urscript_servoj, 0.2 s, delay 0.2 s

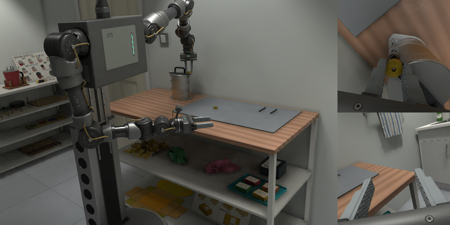R joints -1 -5 -46 92 9 -4 -4, 476 137 932, 80 61 0, 61 -80 0, 64. L joints -12 112 -107 79 33 31 -136, -7 810 998, 0 0 -100, -84 -54 0, 24. Torso joints 828. Base. Camera 1097 -1074 1438, -54 78 -32, 83 55 -7
servoj([-0.0101, -0.0847, -0.8091, 1.5999, 0.1599, -0.0696, -0.0753]) # right
rq_move(107) # right
servoj([-0.2142, 1.9512, -1.8676, 1.3795, 0.5738, 0.5336, -2.3792]) # left
rq_move(199) # left
set_torso([0.828])
set_base([0.000, 0.000, 0.0000])

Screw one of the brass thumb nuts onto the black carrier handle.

servoj([-0.3122, 1.9340, -1.8543, 1.3643, 0.6708, 0.5094, -2.7236]) # left
rq_move(217) # left
set_base([0.000, 0.000, 0.0001])
